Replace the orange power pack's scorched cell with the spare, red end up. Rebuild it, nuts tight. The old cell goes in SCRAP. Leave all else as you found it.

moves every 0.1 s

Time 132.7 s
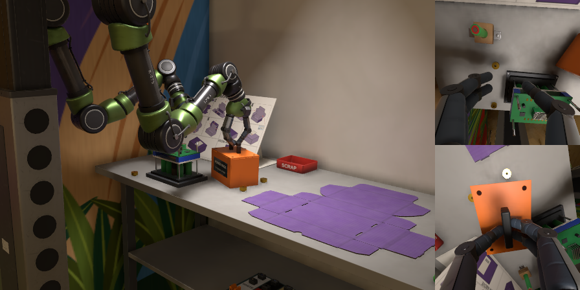C513 R514584640491599494409490459009t500486645i512512647m488513646e458566573 L462585679500600499571499429049t500533646i512467647m488467647e387566645

Rt500498500i500502500m500502500
Rt500497499i500503499m500503499
Rt500496500i500504500m500504500
Rt500492500i500508500m500507500
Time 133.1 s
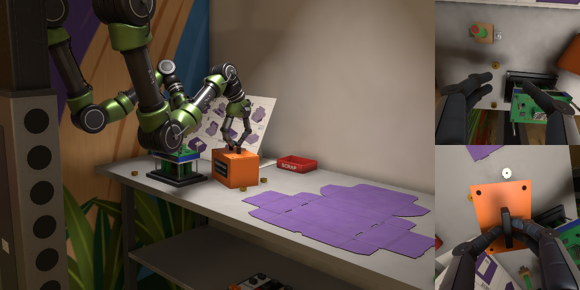C513 R514585640491599494409490459016t500483645i512516647m488516646e458566573 L462585679500600499571499429049t500533646i512467647m488467647e387566645

Rt500494500i500507500
hold
hold
hold
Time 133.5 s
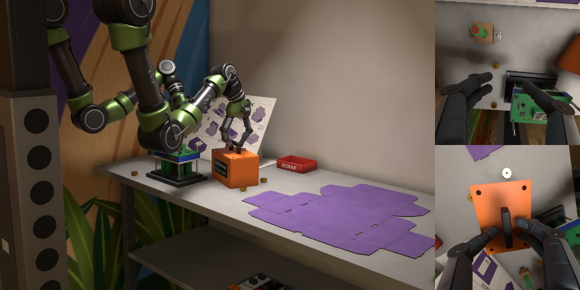C513 R514585640491599494409490459028t500477645i512522647m488521646e458566573 L462585679500600499571499429049t500533646i512467647m488467647e387566645

R499488499 L499496489
R499475499t500502500i500497499m500498500 L499492477
R496463498500497501500t500504499i500495499m500497500 L499487461
R490460497500493501500t500502500i500498500m500498500 L498483450
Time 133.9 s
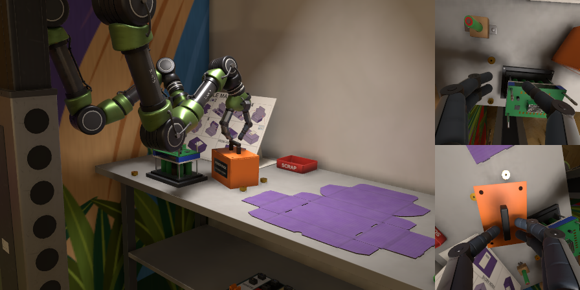C513 R514578640491599494410489458023t500479645i512519646m488520646e459565575 L462583672500600500571499429049t500533646i512467647m488467647e386567643

R477472495500487501500t500506499i500496499m500496499 L498481443501500500500
R465488493501482500500t500499500i500501500m500500501 L497481441
R457503492501479500500t500499500i500501500m500501500 L497487445
R457510491501479501500t500498501 L497494452
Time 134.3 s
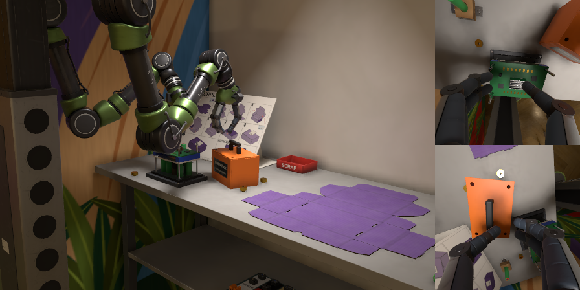C513 R504574638492599493419490442022t500480645i512519646m488519646e457566573 L462577654500600501571500429049t500533646i512467647m488467647e384568637

R463512493500482501500 L498504466
R471511494500486501500 L499510480
R481507497 L499510490
hold
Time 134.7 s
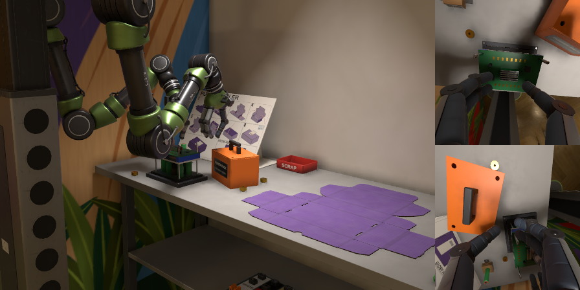C513 R495577636493599492428489431023t500480646i512520646m488520646e451568567 L462580648500600500571500429049t500533646i512467647m488467647e381569633

hold
hold
L499500500
hold
L499500500
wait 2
